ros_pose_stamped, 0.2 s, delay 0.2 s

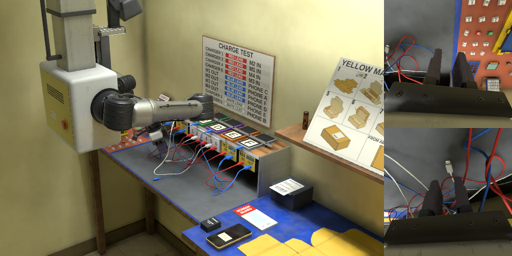R 396 62 891, 28 -19 -94, 54 84 -1, 23. L 332 267 982, 0 0 -100, 17 98 0, 23. Camera -680 -1661 1854, 54 75 -39, 81 -58 0
right_pose: {position: {x: 0.3965, y: 0.0618, z: 0.8910}, orientation: {x: 0.275, y: 0.945, z: -0.054, w: 0.166}}
right_gripper: {position: 0.0228}
left_pose: {position: {x: 0.3320, y: 0.2669, z: 0.9821}, orientation: {x: -0.087, y: -0.996, z: -0.001, w: 0.001}}
left_gripper: {position: 0.0228}

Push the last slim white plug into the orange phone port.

right_pose: {position: {x: 0.4014, y: 0.0624, z: 0.8814}, orientation: {x: 0.270, y: 0.947, z: -0.049, w: 0.167}}
left_pose: {position: {x: 0.3322, y: 0.2668, z: 0.9822}, orientation: {x: -0.087, y: -0.996, z: -0.001, w: 0.001}}
